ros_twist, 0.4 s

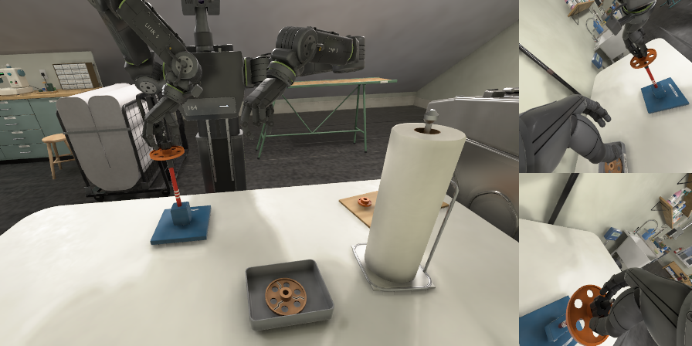R 418 -87 281, 0 0 -100, 46 -89 0, 37, tips 13 14 104, 20 64 105, 6 64 106, -8 35 49, -19 34 45. L 500 162 323, 0 0 -100, -49 87 0, 38, tips 13 -14 105, 20 -64 106, 5 -64 105, -9 -34 56, -18 -32 50. Base. Camera 1041 133 487, -89 4 -45, 7 100 -4

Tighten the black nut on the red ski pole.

right_twist: {linear: {x: -0.001, y: 0.002, z: -0.002}, angular: {x: 0.01, y: 0.01, z: 2.23}}
right_gripper: {position: 0.038}
right_thumb: {thumb_x: 0.001, thumb_y: 0.004, thumb_z: 0.000}
right_index: {index_x: 0.000, index_y: 0.000, index_z: 0.000}
right_middle: {middle_x: -0.002, middle_y: -0.001, middle_z: 0.000}
right_ring: {ring_x: 0.000, ring_y: -0.002, ring_z: 0.011}
right_little: {little_x: 0.000, little_y: 0.000, little_z: 0.005}
left_twist: {linear: {x: 0.000, y: 0.000, z: 0.000}, angular: {x: 0.00, y: 0.00, z: 0.00}}
left_gripper: {position: 0.038}
left_thumb: {thumb_x: 0.000, thumb_y: 0.000, thumb_z: 0.000}
left_index: {index_x: 0.000, index_y: 0.000, index_z: 0.000}
left_middle: {middle_x: 0.000, middle_y: 0.000, middle_z: 0.000}
left_ring: {ring_x: 0.000, ring_y: 0.000, ring_z: 0.000}
left_little: {little_x: 0.000, little_y: 0.000, little_z: 0.000}
cmd_vel: {linear: {x: 0.000, y: 0.000}, angular: {z: 0.000}}
